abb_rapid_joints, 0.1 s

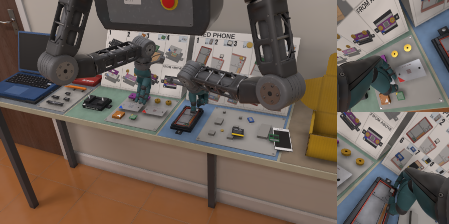R joints -20 23 -60 113 -37 -72 71, 191 -27 22, -9 0 -100, 100 -3 -9, 18, tips 17 24 106, 17 70 108, 6 44 74, -10 40 66. L joints -36 15 -19 126 -6 -94 34, 153 193 54, -64 0 -77, -75 -24 62, 15, tips 15 -32 124, 21 -62 126, 4 -62 125, -12 -63 122. Torso joints 520. Camera -881 -403 743, 77 36 -54, 38 -92 -7
T_ROB_R: MoveAbsJ [-20.0,22.6,-59.7,113.2,-36.6,-71.8,71.1], vmax, fine, tool0;
T_ROB_R: g_MoveTo 17.5;
T_ROB_R: Set_thumb [16.6,24.3,106.1];
T_ROB_R: Set_index [16.9,70.0,107.6];
T_ROB_R: Set_middle [6.4,43.6,74.1];
T_ROB_R: Set_ring [-9.9,40.1,66.2];
T_ROB_L: MoveAbsJ [-36.4,14.8,-18.7,126.4,-6.3,-94.0,34.5], vmax, fine, tool0;
T_ROB_L: g_MoveTo 15.0;
T_ROB_L: Set_thumb [14.9,-31.8,124.0];
T_ROB_L: Set_index [21.0,-61.9,125.5];
T_ROB_L: Set_middle [4.1,-61.7,125.0];
T_ROB_L: Set_ring [-12.5,-62.7,121.7];
Set_torso [520.0];

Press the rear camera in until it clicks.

T_ROB_R: MoveAbsJ [-20.2,22.8,-59.7,115.1,-36.3,-73.1,70.1], vmax, fine, tool0;
T_ROB_R: Set_thumb [16.5,24.1,106.1];
T_ROB_R: Set_index [16.9,70.1,107.7];
T_ROB_R: Set_middle [6.4,43.6,74.6];
T_ROB_R: Set_ring [-9.9,40.0,66.6];
T_ROB_L: Set_thumb [14.7,-31.1,123.8];
T_ROB_L: Set_index [21.0,-61.9,124.8];
T_ROB_L: Set_middle [4.1,-61.8,125.1];
T_ROB_L: Set_ring [-12.5,-62.4,121.8];
